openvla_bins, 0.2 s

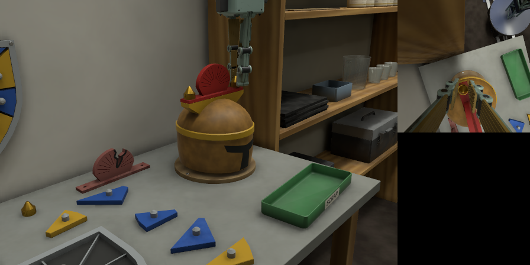R 111 -155 1033, 3 95 32, 35 29 -89, 27. Camera 420, -3 -95 -32

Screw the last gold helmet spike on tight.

128 129 126 128 187 147 23
